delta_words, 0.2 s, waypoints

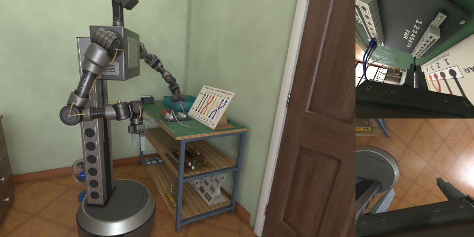R -189 461 1001, 10 98 -20, 52 -22 -82, 110. L 61 396 1646, 39 73 -56, 82 0 57, 5. Base. Camera 1265, 1 28 96, 100 -5 0

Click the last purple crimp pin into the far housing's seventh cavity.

R right 0 L down 4 near 2 tipaway 0 close 5 B500500500
